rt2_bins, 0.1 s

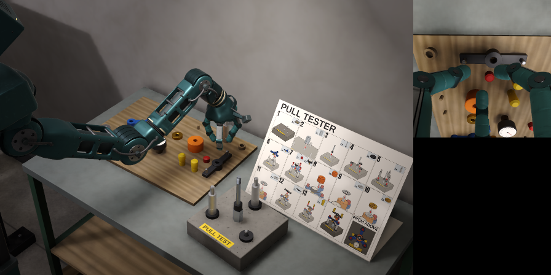R 652 -177 106, 1 0 -100, -87 49 0, 36, tips 0 -26 153, 23 13 152, -23 13 152. Base. Camera -565 -1063 1271, 63 49 -61, 61 -80 -1

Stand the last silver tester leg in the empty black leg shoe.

0 131 129 129 127 127 130 192 128 128 128 128 128 128 128 128 128 128 128 128
